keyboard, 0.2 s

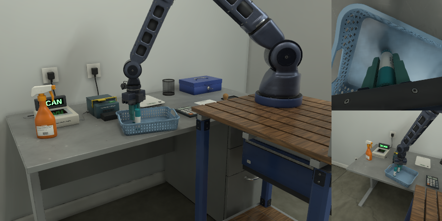R -151 421 1287, 0 100 0, 60 0 80, 24. Camera 464, 0 29 96, 100 1 0

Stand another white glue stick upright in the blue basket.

> d1 f2 x24
